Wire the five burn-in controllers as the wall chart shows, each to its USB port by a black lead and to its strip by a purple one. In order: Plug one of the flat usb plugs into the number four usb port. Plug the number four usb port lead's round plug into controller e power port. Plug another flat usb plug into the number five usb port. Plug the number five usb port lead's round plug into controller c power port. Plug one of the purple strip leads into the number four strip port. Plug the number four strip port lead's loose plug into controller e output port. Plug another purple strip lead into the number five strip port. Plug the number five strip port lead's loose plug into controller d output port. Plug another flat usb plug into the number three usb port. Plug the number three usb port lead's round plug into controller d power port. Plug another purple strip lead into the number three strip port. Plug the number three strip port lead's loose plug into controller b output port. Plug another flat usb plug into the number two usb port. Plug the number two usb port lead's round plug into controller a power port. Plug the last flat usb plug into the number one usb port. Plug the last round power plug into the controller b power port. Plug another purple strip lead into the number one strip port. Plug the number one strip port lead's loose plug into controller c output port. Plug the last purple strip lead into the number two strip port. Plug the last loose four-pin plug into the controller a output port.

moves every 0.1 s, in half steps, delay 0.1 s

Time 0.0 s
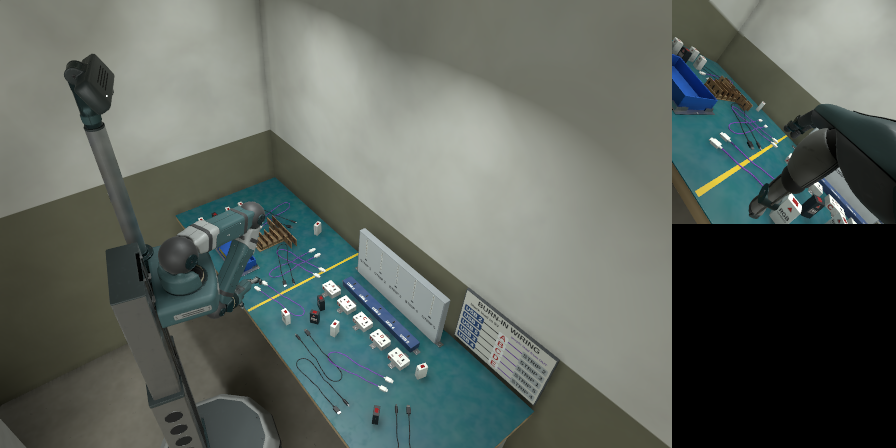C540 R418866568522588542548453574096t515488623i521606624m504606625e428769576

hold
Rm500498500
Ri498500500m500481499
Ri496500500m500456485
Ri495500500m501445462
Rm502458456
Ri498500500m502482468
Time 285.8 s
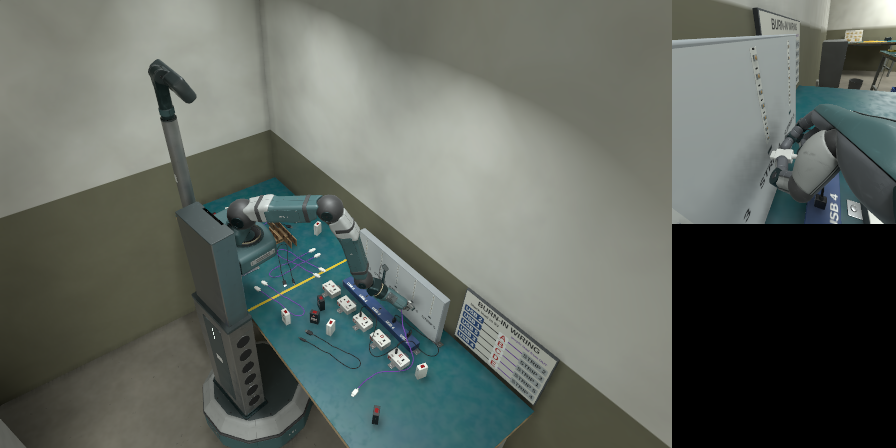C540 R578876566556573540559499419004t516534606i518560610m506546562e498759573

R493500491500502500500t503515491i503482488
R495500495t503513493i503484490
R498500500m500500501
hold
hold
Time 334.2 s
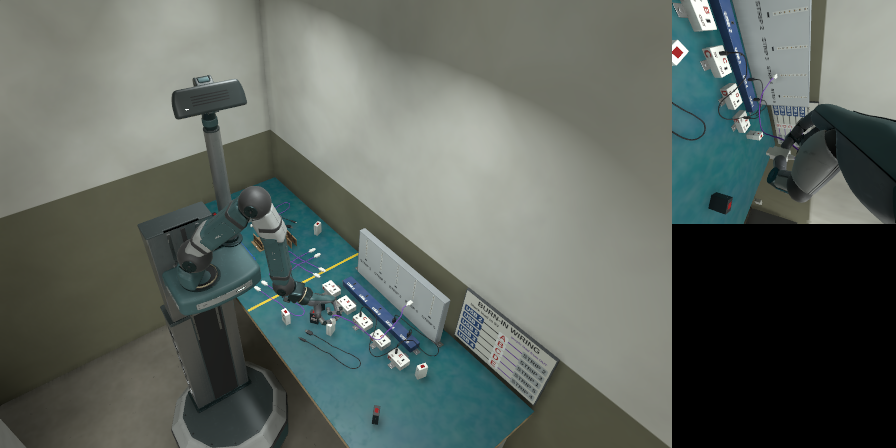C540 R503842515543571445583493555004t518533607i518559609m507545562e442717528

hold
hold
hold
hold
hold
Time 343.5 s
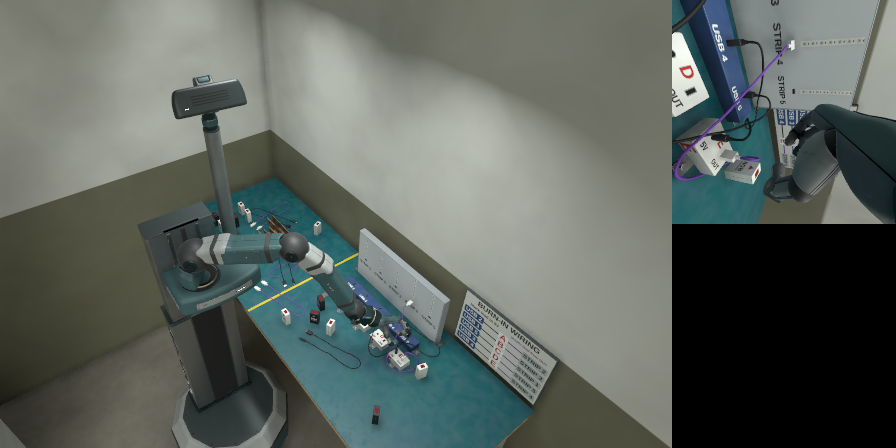C540 R567867518549570447579490560018t517524606i517570608m506543575e468759529

R498398498
R500410498
R500428498
R500452498
R500474498
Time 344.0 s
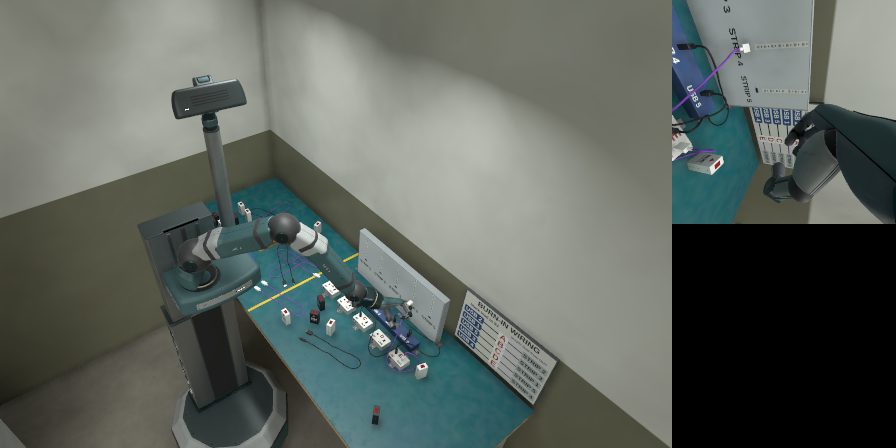C540 R567846518548570447579490560018t517524606i517570608m506544575e462743530

R500490498
hold
hold
hold
R498498498504502501500
R495498495508506499500
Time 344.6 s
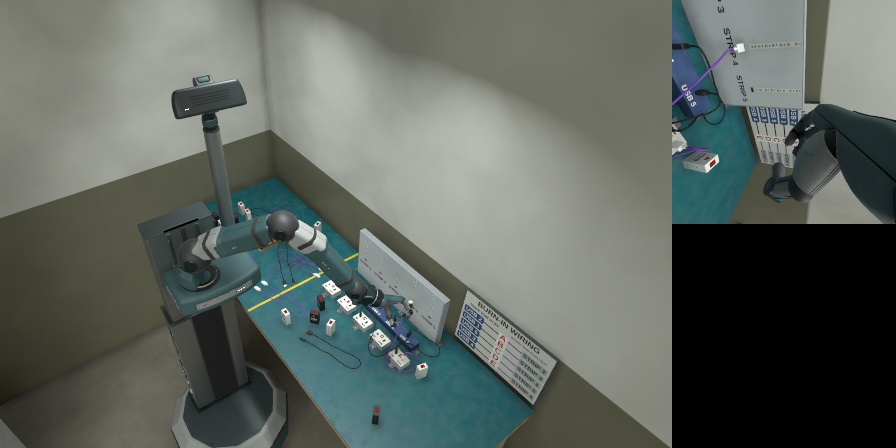C540 R567845518548571448580490559018t517524606i517570608m506544575e461742530

R491496492514510498500
R487494492518514499500
R484492489525518498500
R480492487529520499500
R480492487529522497500
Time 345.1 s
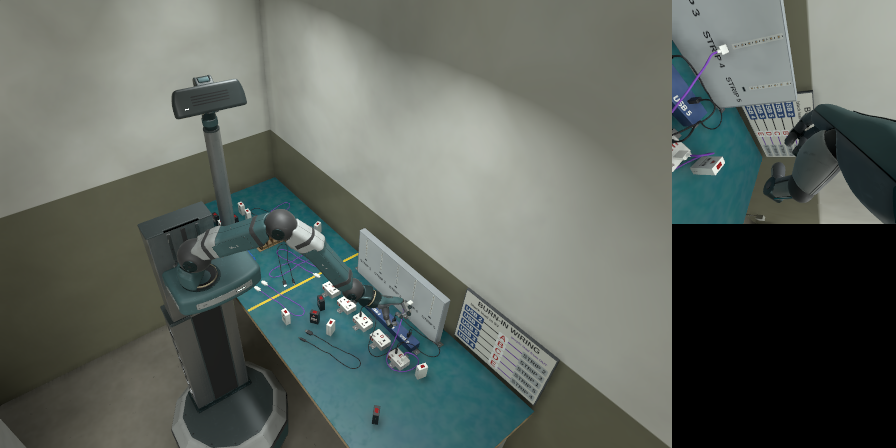C540 R563843515543579456587478545018t517524606i517570608m506544575e460739528

R480494485531522497500
R480492485531522497500
R480492485529522497500
R478494486529520497500
R480492487529522497500
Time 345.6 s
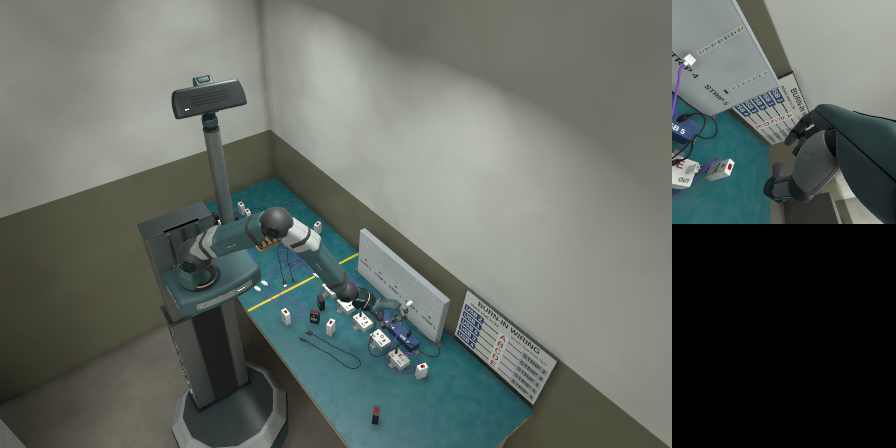C540 R557842513538588471592466520018t517524606i517570608m506543575e457735526

R480492485531522497500
R480494485531522497500
R478494486529522497500
R478492486529522497500
R478494486529522497500
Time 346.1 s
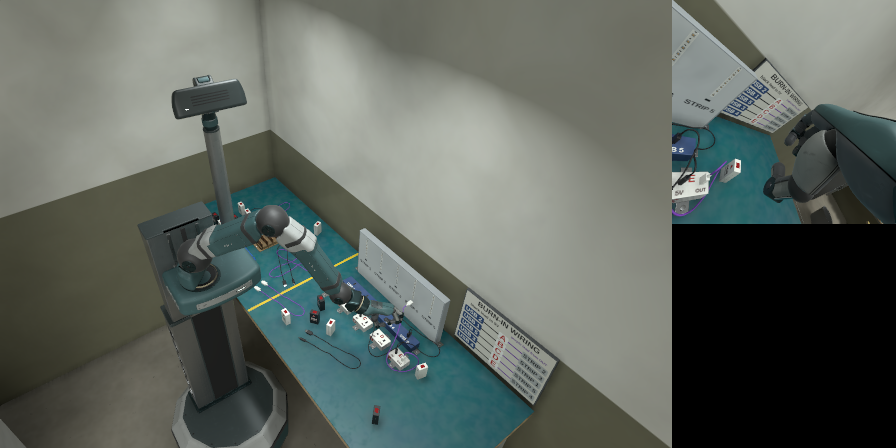C540 R552840510537592489592462491018t517524606i517570608m506544575e454731523

R478494486529522495500
R478494486529522495500
R478496486529522495500
R478494486529522495500
R478494486529522495500
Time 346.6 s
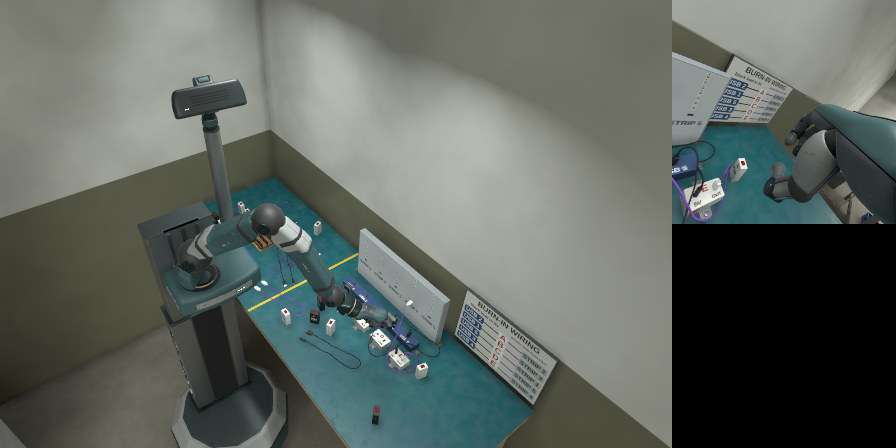C540 R546839507541591506585464463018t517524606i517570608m506543575e452728521

R478494488527520494500
R478496488527520494500
R476496488530522493500
R476496486530522493500
R476496488529522495500
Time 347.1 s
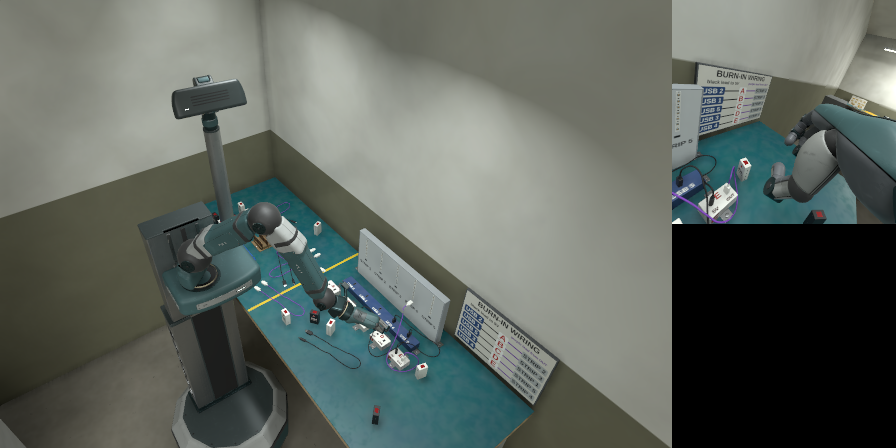C540 R541837505549585521574472438018t517524606i517570608m506544575e449726519

R477496490529522495500
R477496490530522493500
R477496490530522493500
R478496488528520492500
R475496490528520492500
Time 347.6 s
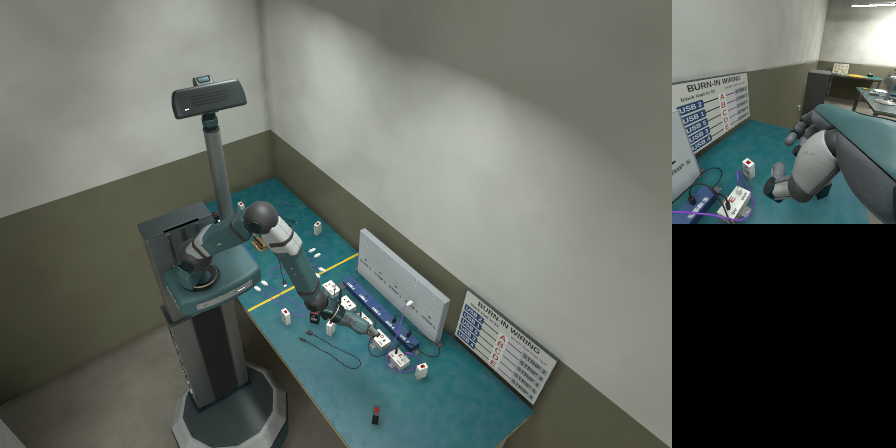C540 R535836503560574531558487420018t517524606i517570608m506544575e447724518

R479496492526518492500
R481498493523516494500
R487500494517512497500
R490500496511508498500
hold
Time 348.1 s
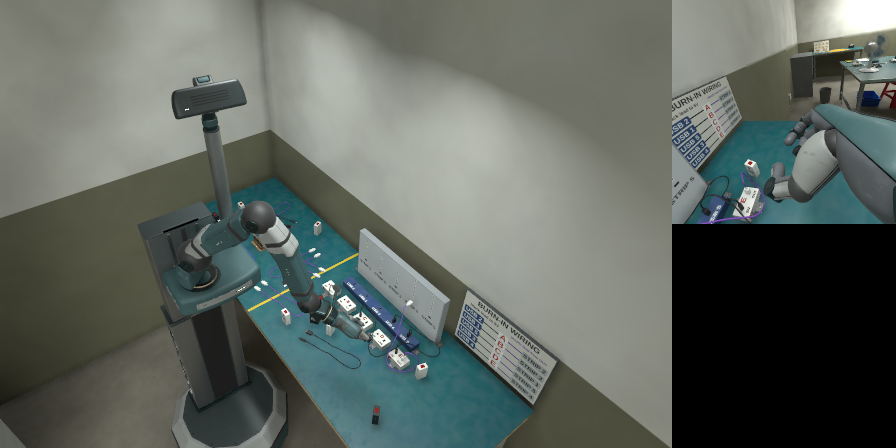C540 R531835501567565536548499412018t517524606i517570608m506544575e446723517

hold
hold
B502500501
B509500502
B519500505
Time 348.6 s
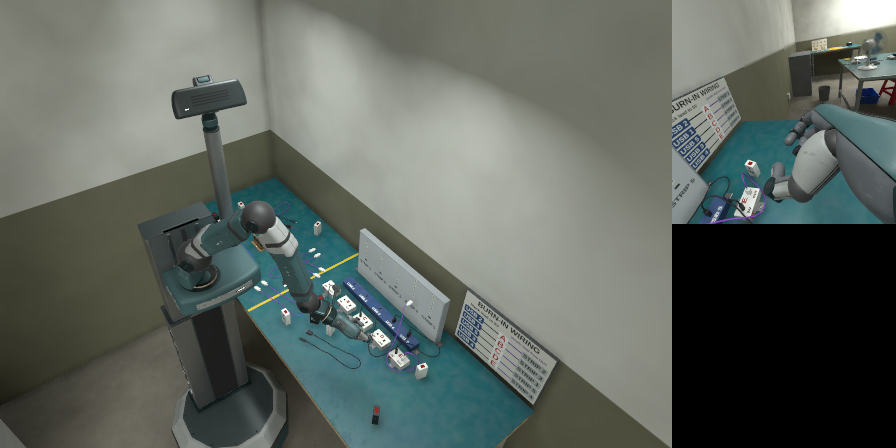C540 R531835501568564536547500412018t517524606i517570608m506543575e447723516

B530500510
B540501514
R502500498 B549501517
B556501516
B562501517
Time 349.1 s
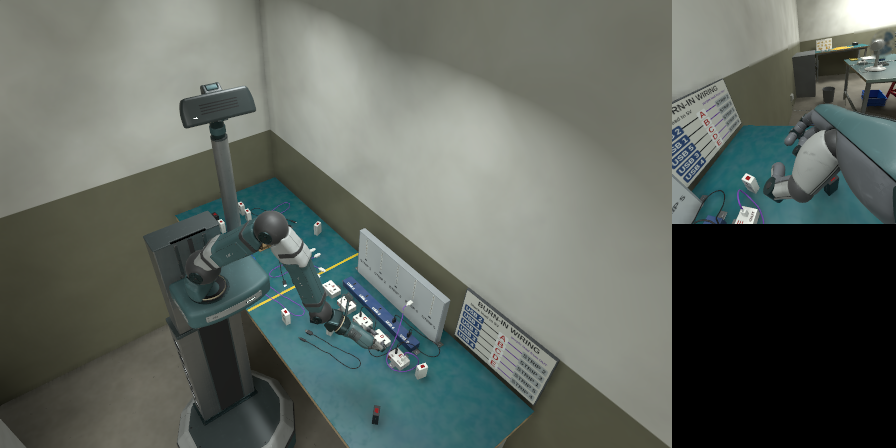C540 R546835489566564538550500413018t517524606i517570608m506544575e461723501

B566502518
B569502519
B570502518
B570502517
B568502516
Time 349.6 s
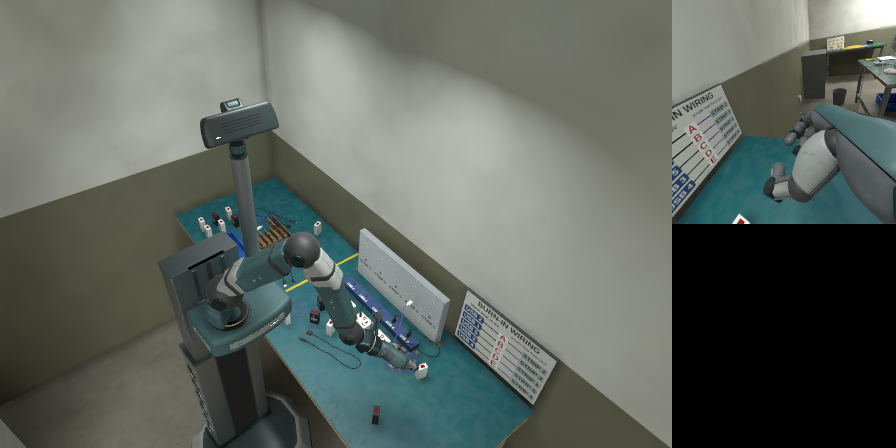C540 R571835471563564543556500417018t517524606i517570608m506544575e485723478

B565501515
B559501513
B552501513
B544501511
B535501508
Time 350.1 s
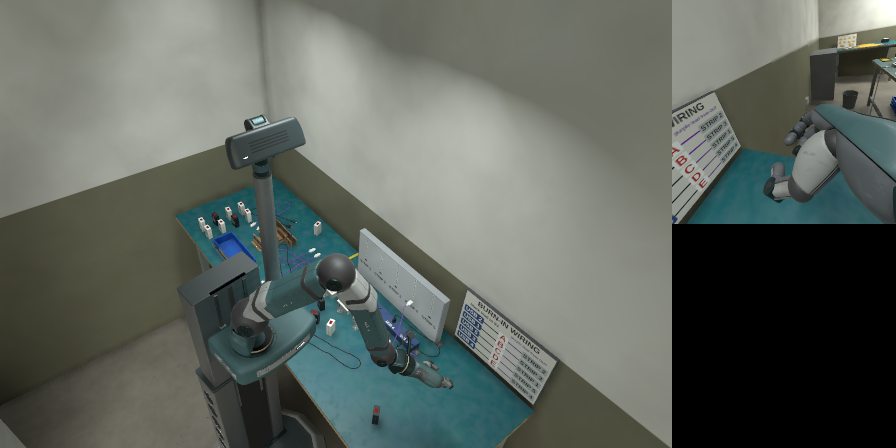C540 R593835458561564546560500420018t517524606i517570608m506544575e506723460

B525501505
B515500502
B505500501
B499500507
B497500518
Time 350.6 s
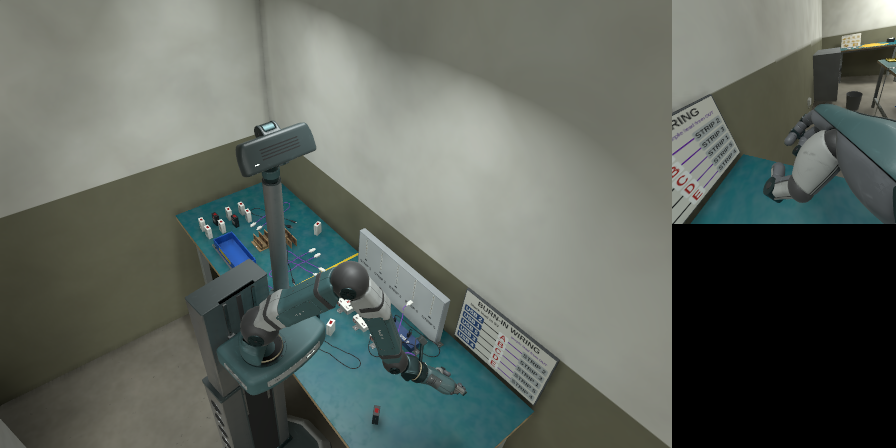C540 R598835455560564547561500421018t517524606i517570608m506544575e511723456

B497500530
R500500502 B496500540
R500500502 B494500548
B493500557
R500500502500500500500 B492500565
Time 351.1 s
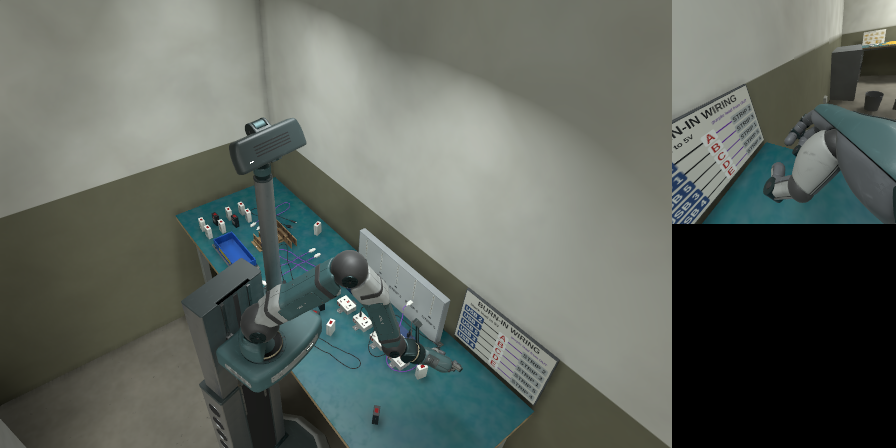C540 R597835477554564554571500430018t517524606i517570608m506544575e512723465

R500500502 B491500572
B491500576
B491500580
B490500583
B490500584
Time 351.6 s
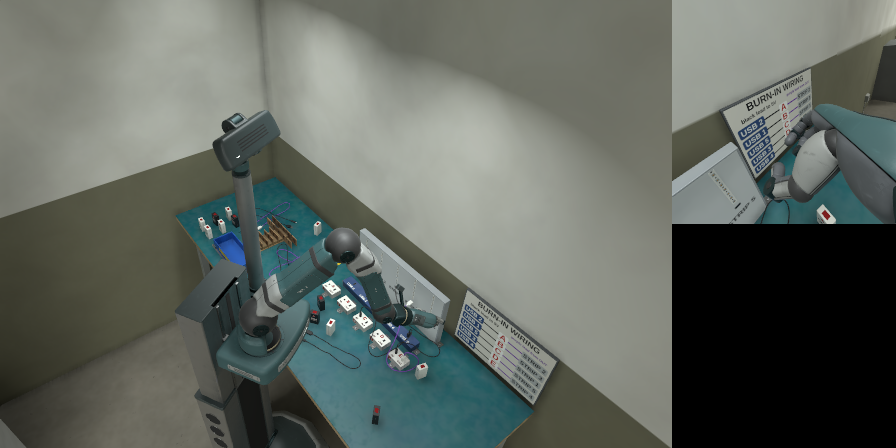C540 R585835528535564568589500454018t517524606i517570608m506544575e506723492

B490500584
B490500582
B490500580
B491500575
B492500569
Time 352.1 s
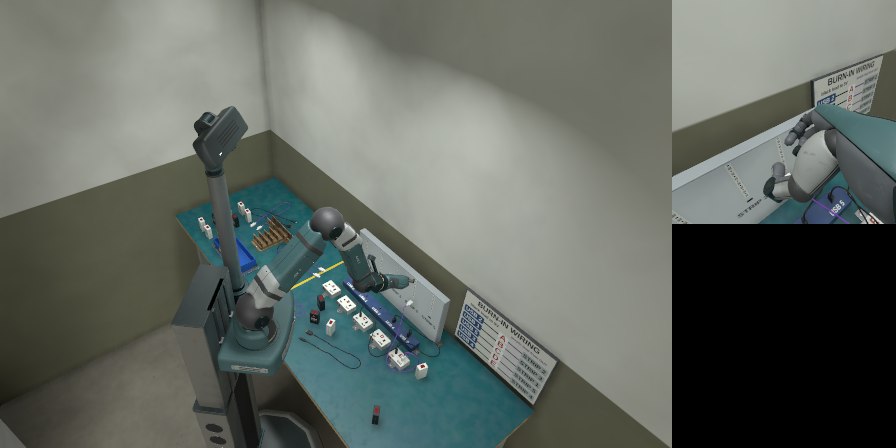C540 R559835571514564575598500481018t517524606i517570608m506544575e494723514

B493500562
B493500554
B494500544
R500500498 B496500534
B497500523
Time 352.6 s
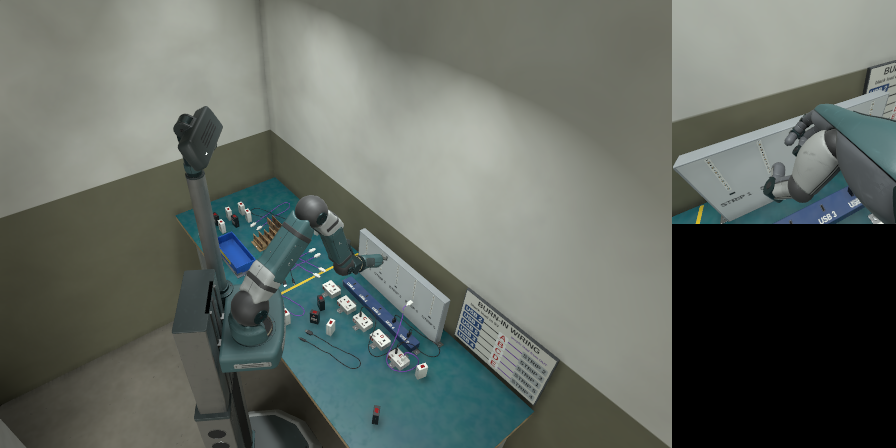C540 R537835593500564577600500500018t517524606i517570608m506543575e484723526

R502500498 B498500512
R502500498
hold
hold
hold
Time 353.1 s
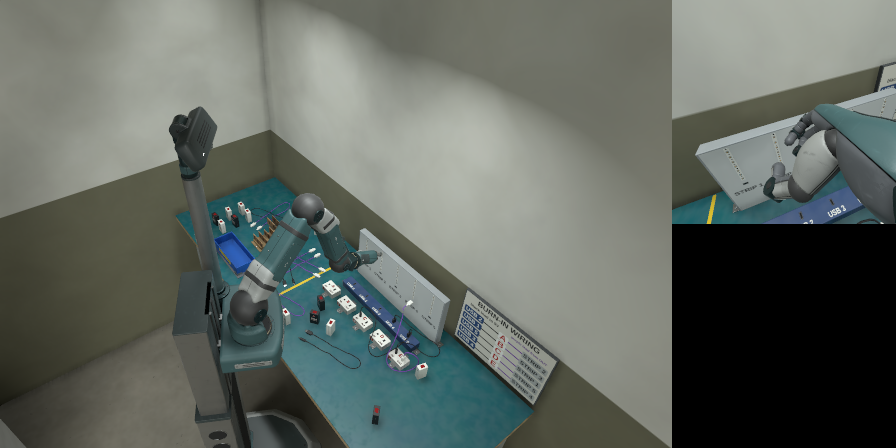C540 R535835595499564576600500502018t517524606i517570608m506544575e482723527

hold
R491502505500498500500 B500500500
R480508511500496500500
R460514520500492500500
R443520527500488500500
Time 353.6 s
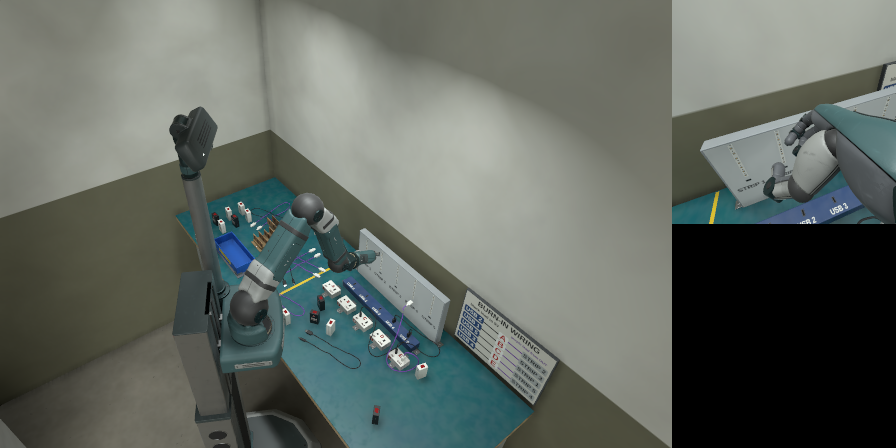C540 R531836598496564576600500505018t517524606i517570608m506544575e481724529

R426526532500484500500
R415530537500482500500
R409530536500482500500
R403532533500480500500
R402532530500480500500
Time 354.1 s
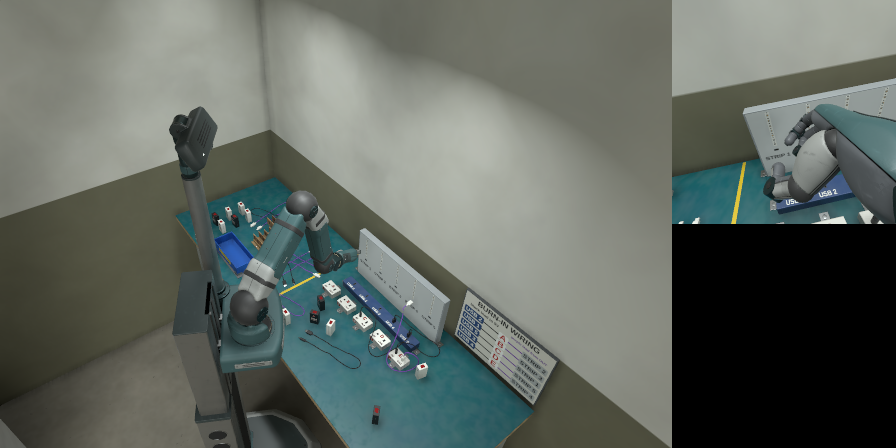C540 R509844606485565575598500520018t517524606i517570608m506544575e475728538

R400534526500480500500
R401532522502480500500
R399532520502480502500
R398532516500480502500
R399534512500480500500
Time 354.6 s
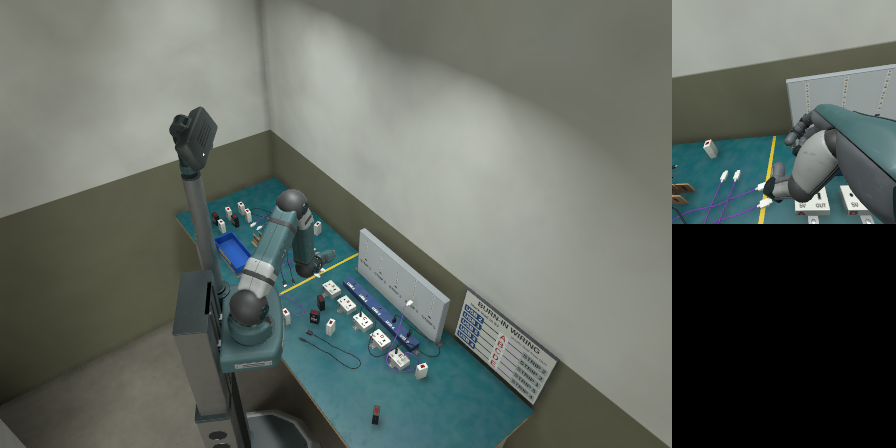C540 R483853612472564571593500537018t517524606i517570608m506544575e466734547

R400534506500480500500
R398534503500480500500
R397534499500478500500
R397534495500478500500
R400534490500480500500
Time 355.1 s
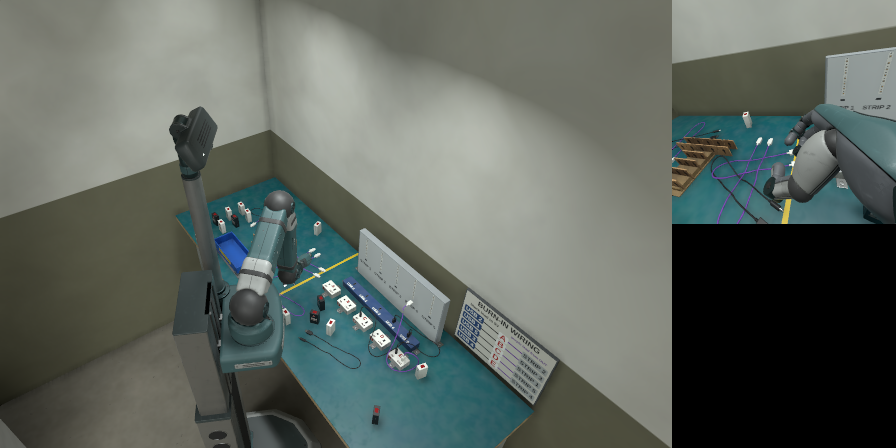C540 R459861612460565565585500552018t517524606i517570608m506544575e457741554

R401536486500480502500
R399536483500478502500
R402534480502478500500
R411538477502480500500
R421544477500482500500
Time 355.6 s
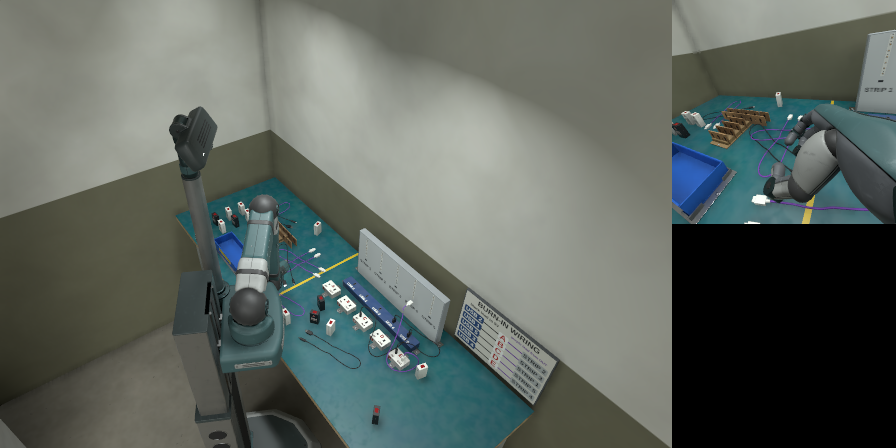C540 R432871607448564556573499569018t517524606i517570608m506544575e440752562

R438552480500486500500
R456558485500490500500
R475568492
R488572496500498502500
R498566498
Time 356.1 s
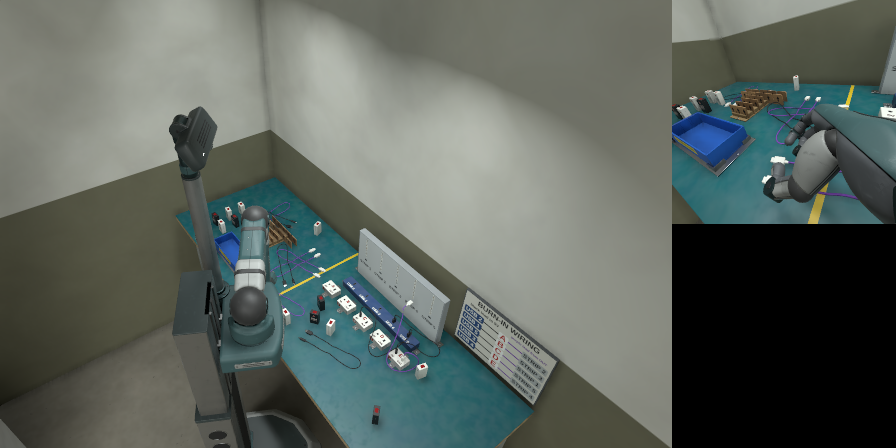C540 R422888604443564551567500574018t517524606i517570608m506544575e433769565

R500556498
R502540498
R502524498
R502512500
hold
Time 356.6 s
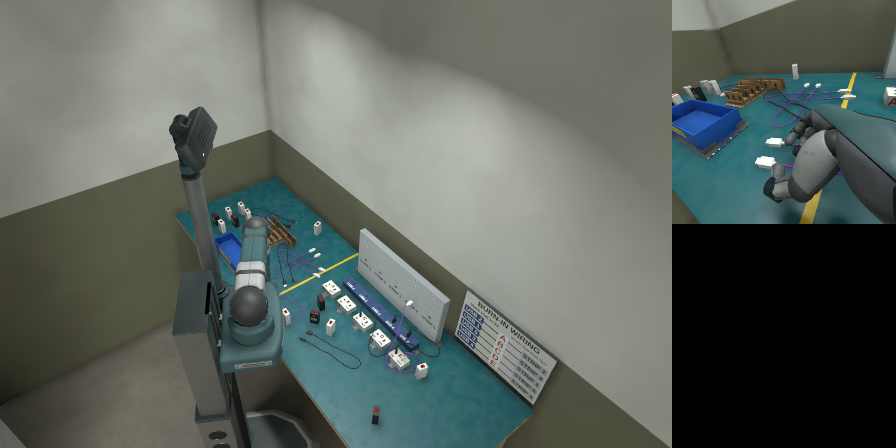C540 R422897603443564551567500574018t517524606i517570608m506544575e433779566

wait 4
R500498500
hold
hold
hold
R499504504
R496508510
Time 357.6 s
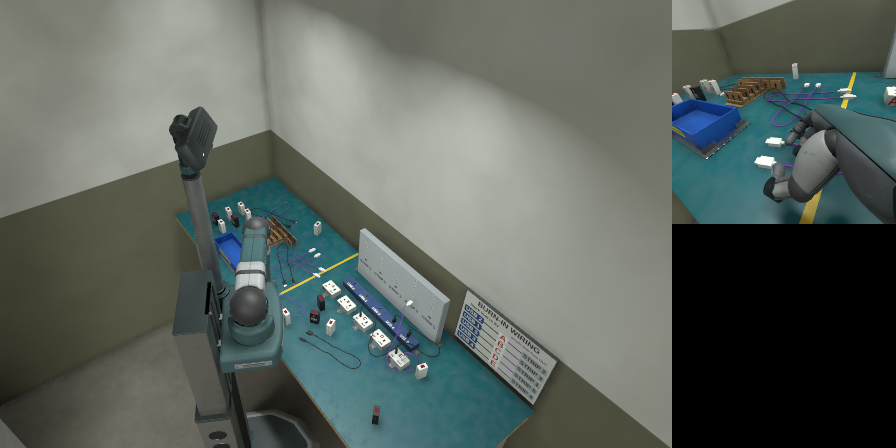C540 R422897604443564551567500574018t517524606i517570608m506543575e433779566

R493514519500498500500
R490520523
R490524521500498500500
R493524515
R494522509
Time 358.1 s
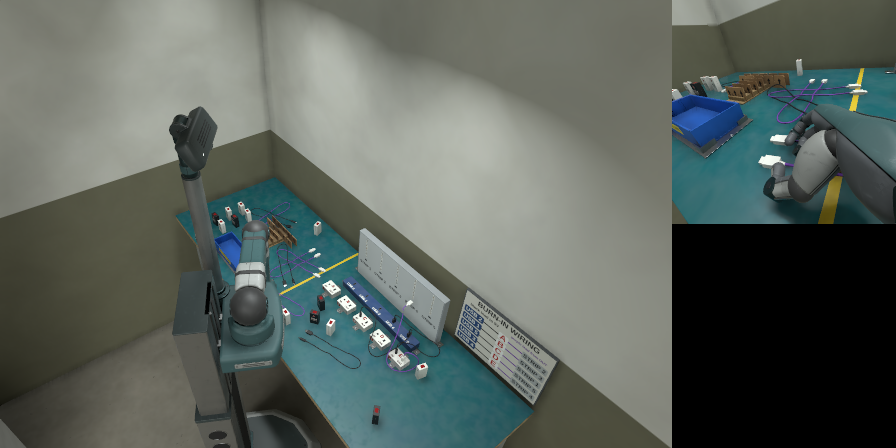C540 R419903609442564551566500575018t517524606i517570608m506544575e432783566

R495520505500498500500
R493514505
R491508507
R488508510498498500500
R486506510498498500500
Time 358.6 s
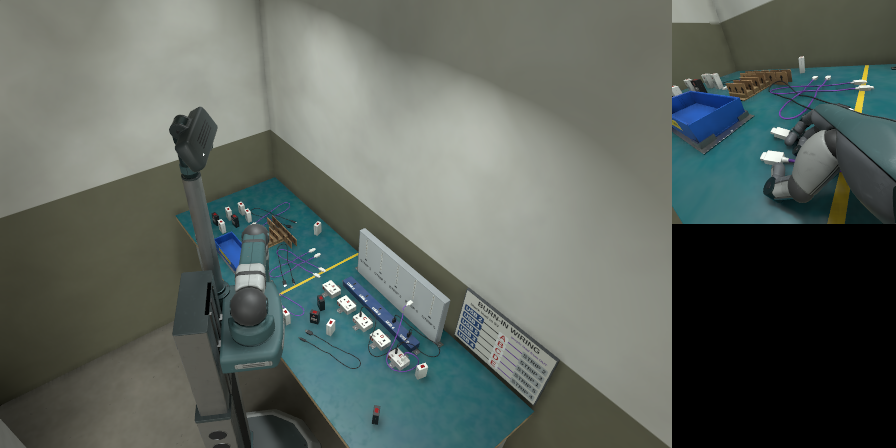C540 R418905610442564550565499576018t517524606i517569607m506543574e431786566

hold
Ri499501502
hold
hold
Rt500505500i500496501
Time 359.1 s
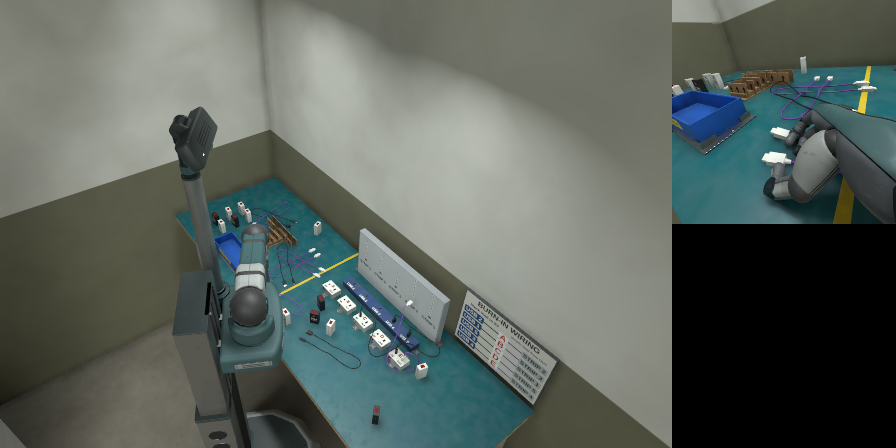C540 R418905611442564550565499576018t517524606i517569607m506543574e431786566

Rt501505500
Ri501496500
Ri501495500
Rt500502500
Rt500497500i500495500
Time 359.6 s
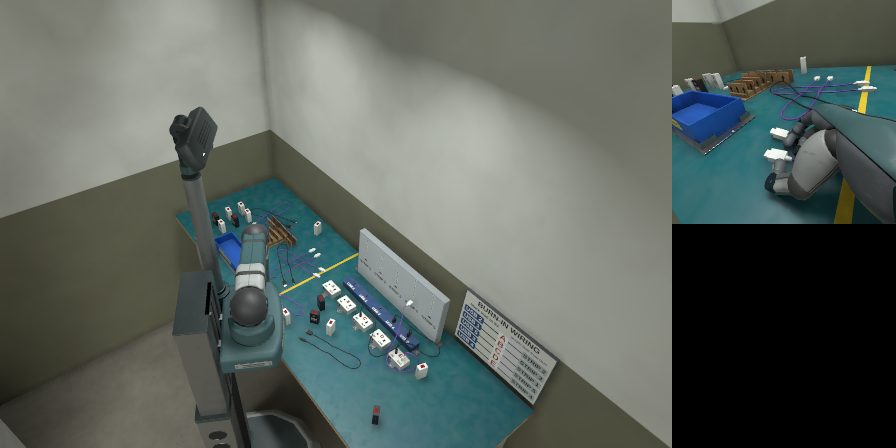C540 R418905611442564550565499576010t518529606i518564607m506543574e431786566

Ri500496500
Ri500496501
Ri500496501
Ri500495500
Ri501495500
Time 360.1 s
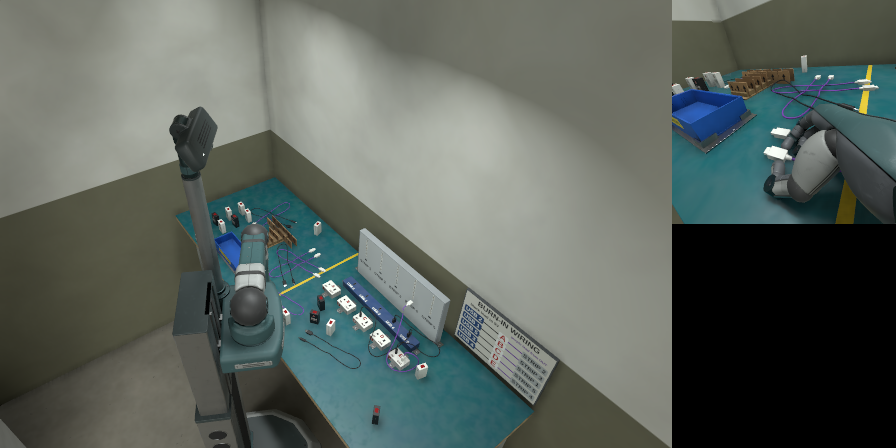C540 R418905611442564550565500576010t518526606i518558608m506543574e431786566

Ri501495500
Ri501495500
Ri500495499
Rt500503499i500498498
Rt500505499i501496497m500500498
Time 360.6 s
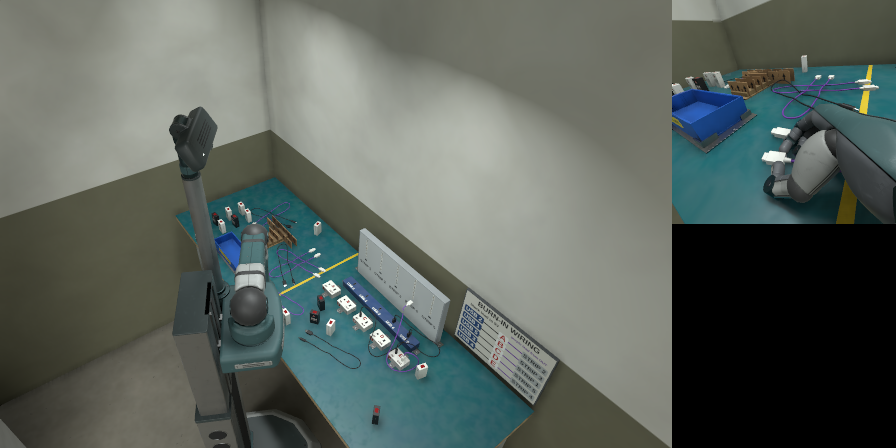C540 R418905611442564550565500576008t518525606i519553608m506543574e431786566

Rt500507498i501495496m500500497
Rt500506498i501493496
Rt500506497m500500497
Ri502491496m500500497
Rm500500497
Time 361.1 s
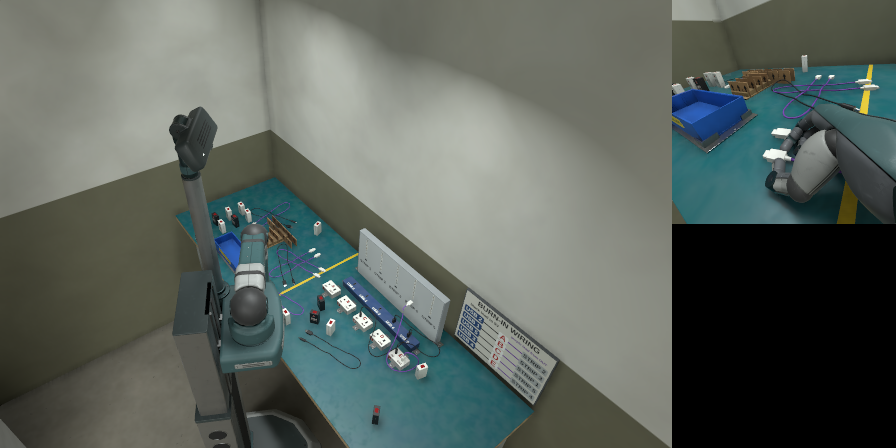C540 R417905611442564550565500576006t519530607i518556609m506544571e431786566

hold
R498504500500500500500t499505497i501490495m500500497
hold
hold
R500504500t499505496i501489494m501500497
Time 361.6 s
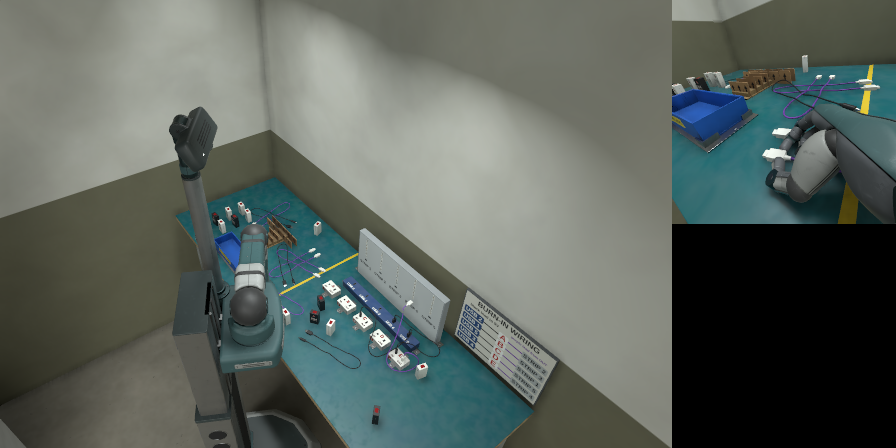C540 R417905611442564550564500576005t519531608i519556610m506544567e430786566

R500502500
R500498500
Rm500501498
R500498500
Rt499503497i502490495
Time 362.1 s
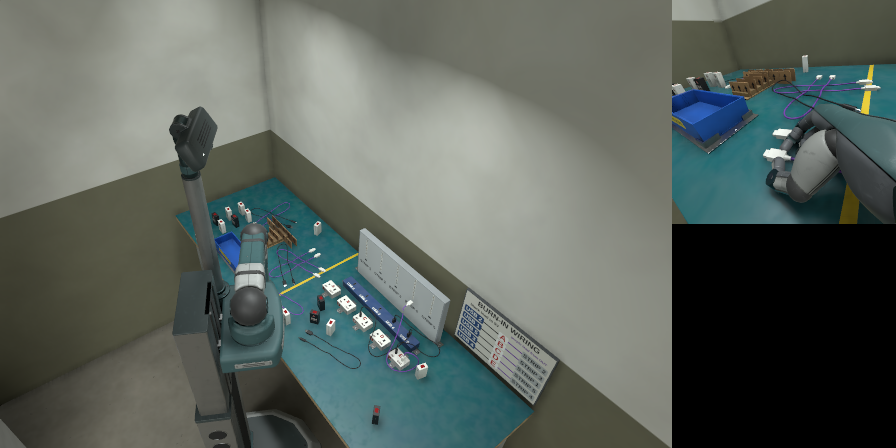C540 R417905611441564549564500576005t519531608i518557610m507545563e430786566

Rt499501498i502491496
Rm500499502
R500496498t499505496i502489494m500499503
R500488498t500511494i503486491
R500480500t501514492i504483489m499500500
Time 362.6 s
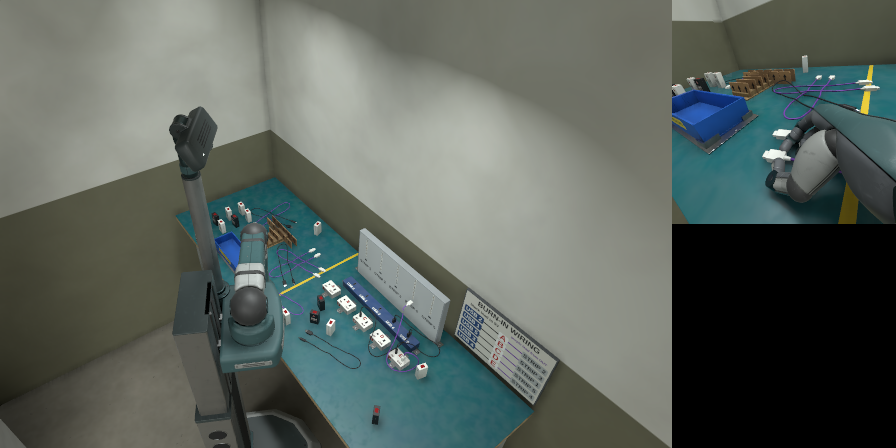C540 R417904611441564549565500576005t518530608i518556610m507544566e430784566

R500476500i504482488m500501498
R500476500
R500480500m500501498
R500484502
hold
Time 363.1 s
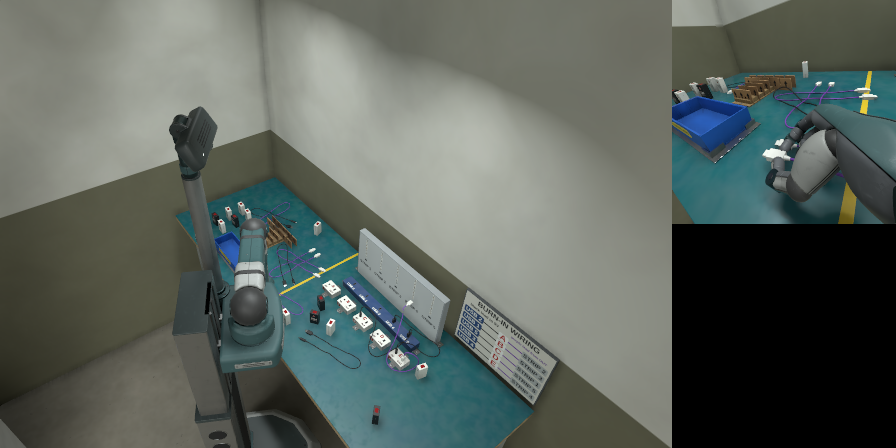C540 R417898611442564550565500576005t519531608i518556610m506545563e431779566

hold
hold
R498488500
R500472498
R500448500
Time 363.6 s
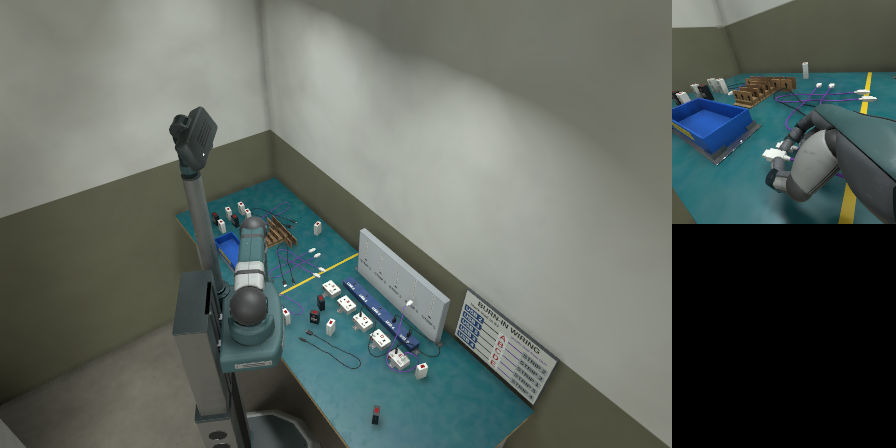C540 R417896611441564550565500576005t519531608i518556610m506545563e430776566

R500428498
R502410498t500515491i504481487
R507398497498502500500
R517394493494504499500t500517489i505478484
R526396490492506499500t501520487i506476482
